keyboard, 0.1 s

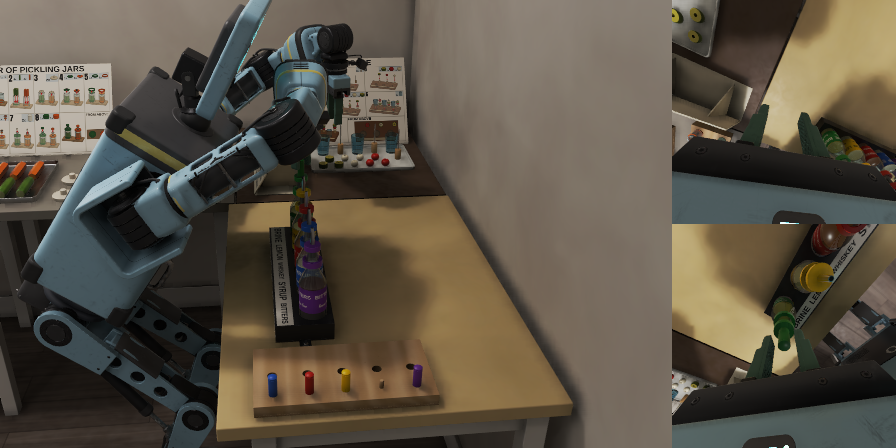R -77 626 1532, -1 100 0, -63 0 -78, 29. L 2 601 1788, 0 100 -1, 33 -1 -94, 42. Base. Camera 861, 0 46 89, 100 -1 0

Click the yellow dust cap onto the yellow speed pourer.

R> d2 r15 s10
